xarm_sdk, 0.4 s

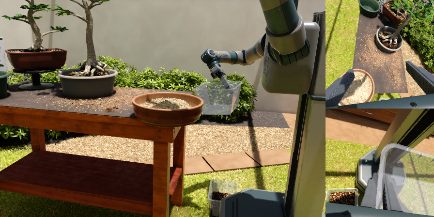R 265 -306 843, -59 33 -73, 21 94 26, 12. L 534 164 1465, 61 -29 -74, 10 -90 43, 128. Camera 276 1392 1203, 22 -94 -27, -97 -23 2
right.set_servo_cartesian([264.8, -305.9, 842.7, 160.3, -38.9, -179.7])
right.set_gripper_position(77)
left.set_servo_cartesian([533.7, 163.9, 1464.9, 149.5, -31.1, 23.1])
left.set_gripper_position(850)

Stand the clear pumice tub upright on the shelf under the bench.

right.set_servo_cartesian([262.6, -312.1, 828.0, 159.8, -37.2, -177.4])
right.set_gripper_position(0)
left.set_servo_cartesian([533.5, 164.1, 1465.0, 149.4, -31.1, 23.1])
